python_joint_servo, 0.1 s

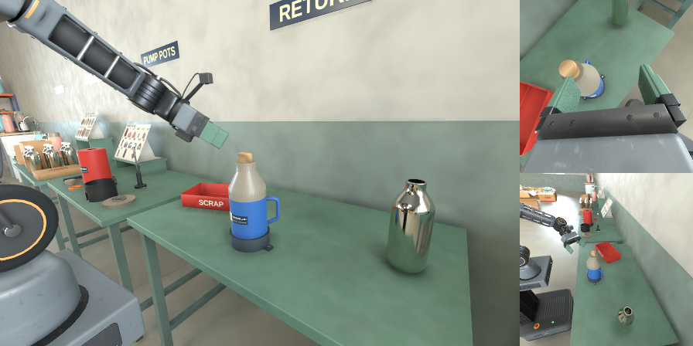R joints -9 -9 129 -67 53 -82, 444 -77 336, 48 -66 -57, -77 -63 8, 94. Torso joints 462. Camera 21 -468 399, 80 54 -26, 55 -84 -4
arm.servo_j([-0.160, -0.155, 2.250, -1.171, 0.919, -1.435])
arm.gripper.move(0.094)
torso.move(0.462)

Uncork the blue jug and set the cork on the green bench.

arm.servo_j([-0.168, -0.136, 2.213, -1.174, 0.786, -1.491])
